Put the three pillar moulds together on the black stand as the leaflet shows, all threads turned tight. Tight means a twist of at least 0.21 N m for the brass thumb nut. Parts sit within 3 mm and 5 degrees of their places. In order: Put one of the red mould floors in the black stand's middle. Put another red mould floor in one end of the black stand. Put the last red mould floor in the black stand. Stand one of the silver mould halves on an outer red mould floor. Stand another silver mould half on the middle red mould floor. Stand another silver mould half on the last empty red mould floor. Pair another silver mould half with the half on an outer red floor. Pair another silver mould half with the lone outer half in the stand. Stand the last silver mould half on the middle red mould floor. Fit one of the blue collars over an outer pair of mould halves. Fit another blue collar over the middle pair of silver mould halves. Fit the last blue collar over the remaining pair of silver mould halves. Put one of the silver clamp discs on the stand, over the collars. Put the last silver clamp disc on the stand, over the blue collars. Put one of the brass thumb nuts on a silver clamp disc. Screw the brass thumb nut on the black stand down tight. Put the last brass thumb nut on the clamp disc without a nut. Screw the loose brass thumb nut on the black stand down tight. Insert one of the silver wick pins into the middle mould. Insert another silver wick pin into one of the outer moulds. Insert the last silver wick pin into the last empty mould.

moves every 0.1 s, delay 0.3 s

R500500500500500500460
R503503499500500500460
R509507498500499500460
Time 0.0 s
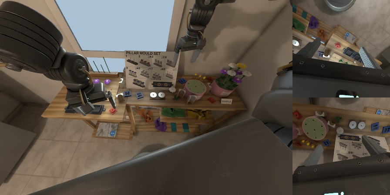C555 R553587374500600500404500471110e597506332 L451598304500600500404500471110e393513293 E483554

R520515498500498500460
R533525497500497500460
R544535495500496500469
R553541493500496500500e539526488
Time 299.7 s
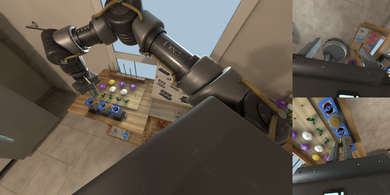C555 R428618337500600500448500415012e487529340 L349619262500600500523500597110e353531205 E466554

R500505500
R501505500
R501504500
R500503500
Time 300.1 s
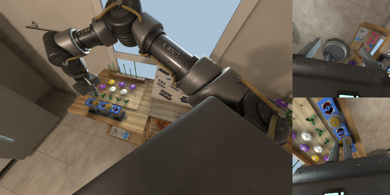C555 R428619337500600500448500415012e487530340 L349619262500600500523500597110e353531205 E466554

hold
hold
hold
R501505500
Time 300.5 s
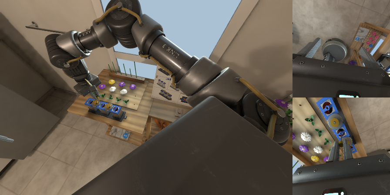C555 R428621337500600500448500415012e486531340 L349619262500600500523500597110e353531205 E466554

R501510500
R500515500
R500518501
R500520500
R500520500
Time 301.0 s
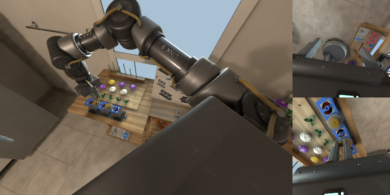C555 R428624337500600500448500415012e486534340 L349619262500600500523500597110e353531205 E466554

R500519500e497509499
R501519500e497509499
R501517500e498510500
R501514500e498510500
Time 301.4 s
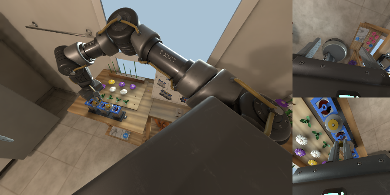C555 R428633338500600500448500415012e485540341 L349619262500600500523500597110e353531205 E466554

R500510500e498509500
R500505500
hold
hold
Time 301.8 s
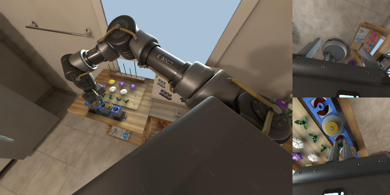C555 R428639337500600500448500415012e484543340 L349619262500600500523500597110e353531205 E466554

hold
hold
R500501500500500500510
hold
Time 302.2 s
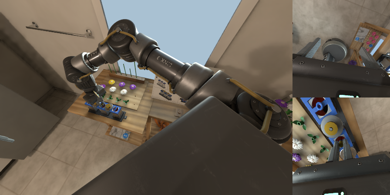C555 R428641337500600500448500415012e484545341 L349620262500600500523500597110e353531205 E466554

hold
R500500501
hold
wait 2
R500490500
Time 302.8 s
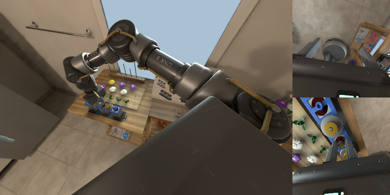C555 R428641338500600500448500415022e484545341 L349620262500600500523500597110e353531205 E466554

R501480500
R508472502
R517470505
R532479512
R546491518e540486528
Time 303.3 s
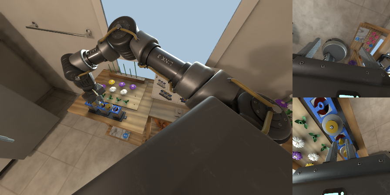C555 R428637338500600500448500415022e485542341 L349620262500600500523500597110e353531205 E466554

R557498523e549489531
R563499525e555493531
R564499525e559494528
R565500524e560495523
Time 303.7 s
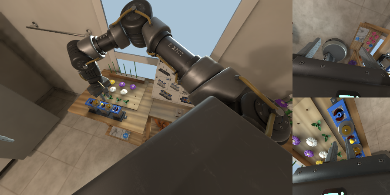C555 R441628343500600500448500415022e497534350 L349620262500600500523500597110e353531205 E466554

R564500524e560496518
R564500525e562498514
R564500525e563501510
R561500523e561501505
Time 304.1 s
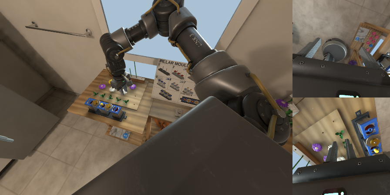C555 R468627353500600500448500415022e523531362 L349619262500600500523500597110e353531205 E466554

R551500519e550501501
R538500514e536499498
R521500508e519499498
R508500503e509502500
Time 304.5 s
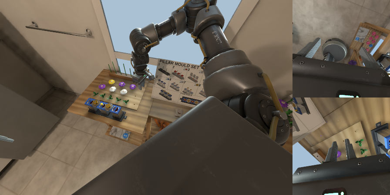C555 R498628365499600500448500415022e556531367 L349619262500600500523500597110e352531205 E466554

R502499502e501500500
Re499499500
R500500500
hold
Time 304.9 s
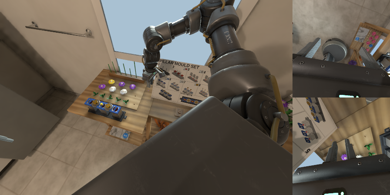C555 R507627369500600500448500415022e562531367 L349619262500600500523500597110e353531205 E466554

hold
B500500493
B500500481
R501500500 B500500467
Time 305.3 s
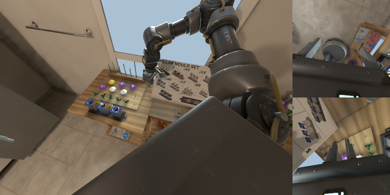C555 R507628369500600500448500415022e561531367 L349620262500600500523500597110e353531205 E466554

R503501501 L502499502 B500500455
B500500445
R502500501 L502499502 B500500437
B500500431
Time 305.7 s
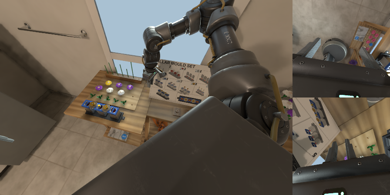C555 R507628369500600500448500415022e565531366 L350620262500600500523500597110e353531208 E466554

R501499499 L500500500 B500500427
B500500425
R501500500 B500500426
B500500430
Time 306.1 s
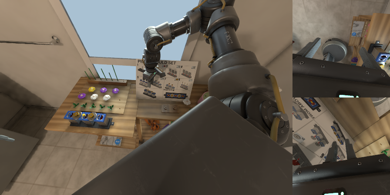C555 R507628369500600500448500415022e566531365 L350620263500600500523500597110e352531210 E466554

B500500436
B500500444
B500500454
R499499499 B500500466
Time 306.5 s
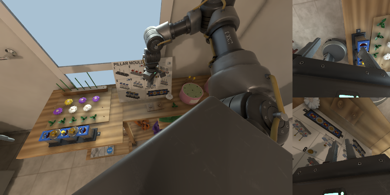C555 R507628369500600500448500415022e565531365 L349620263500600500523500597110e352531209 E466554

R498500499 L499500498 B500500479
L499500498 B500500491
R498499499 L499500498
hold
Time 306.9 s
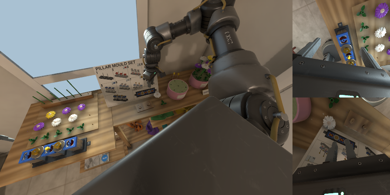C555 R507628369500600500448500415022e562531366 L349619263500600500523500597110e352531206 E466554

hold
hold
hold
E509500
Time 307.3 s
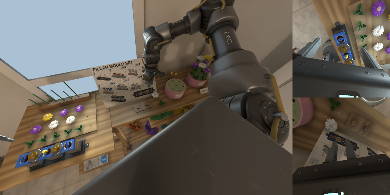C555 R507628369500600500448500415022e561531367 L349620262500600500523500597110e353531205 E466554

E532500
E561500
E580500
E578500
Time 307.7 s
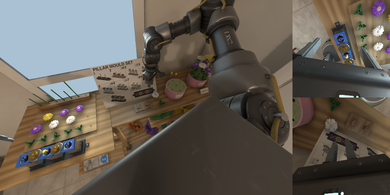C555 R509628368500600500446500416022e564531365 L350619265500600500525500597110e352531208 E467554

E554500
hold
hold
hold
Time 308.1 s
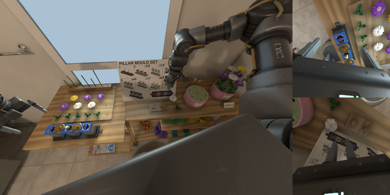C555 R550628359500600500423500436022e601531340 L367619310500600500554500584110e351531255 E485554

hold
hold
hold
R508500502502502501500
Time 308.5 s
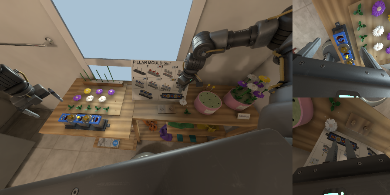C555 R558628356500600500419500441022e607531333 L372619319500600500559500581110e352531264 E489554

R518500506504506502500
R535500511506511504500
R550500516509515506500e551518467
R561499519513518507500e558524456
R567499521514519506500e554523451
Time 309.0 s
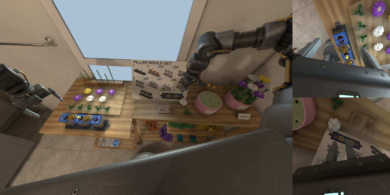C555 R563628358498600504416500446022e612532331 L372620319500600500559500581110e353531264 E489554

R568499522515520504500e545520451
R567499522515520503500e537519453
R567498522515520502500
R567499521515520501500
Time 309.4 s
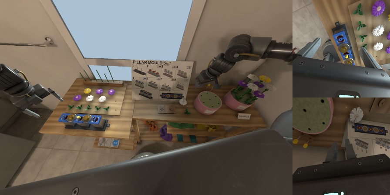C555 R589627367492597523404499471022e634540314 L371619319500600500559500581110e352531264 E489554

R557506517513517500500
R543512514510512499500
R525514509506507499500
R510513504503504499500
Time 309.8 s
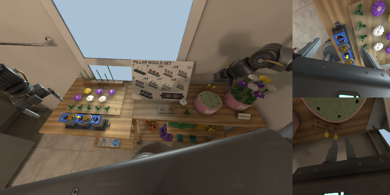C555 R619627376499589545400499500022e648549295 L372619319500600500559500581110e352531264 E489554

R501508502
R499503501501500500500
hold
hold
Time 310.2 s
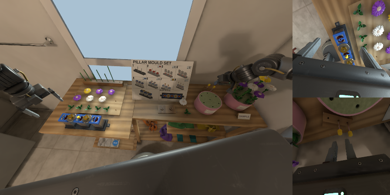C555 R628633379505586552401500511022e651553291 L372619318500600500559500581110e352531264 E489554

R500503498
R499508498
R499515498
R500518499
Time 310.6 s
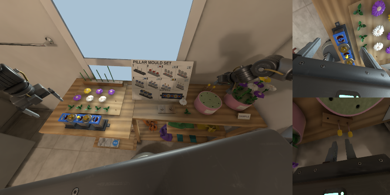C555 R628634379505585552401499510022e651553290 L372619319500600500559500581110e352531264 E489554

R500515500
R500509500
R500504500
R500502500
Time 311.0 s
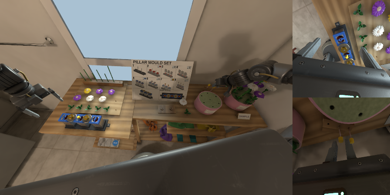C555 R628640378505585552401499510022e650554291 L372619319500600500559500581110e352531264 E489554

hold
hold
R499500500500500500478
hold
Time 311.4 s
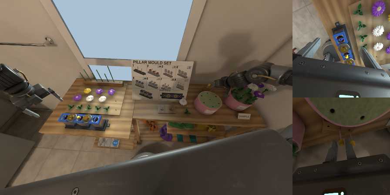C555 R628642379505585552401499510022e650555292 L372619319500600500559500581110e352531264 E489554

hold
hold
hold
hold
hold
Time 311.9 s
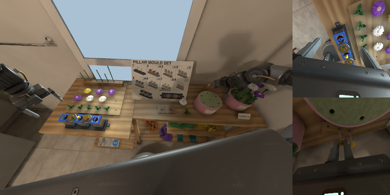C555 R628642379505585552401499510012e650555292 L372619319500600500559500581110e352531264 E489554

hold
R500490500
R500478500
R500463499
R499452499
R492448498500497500500
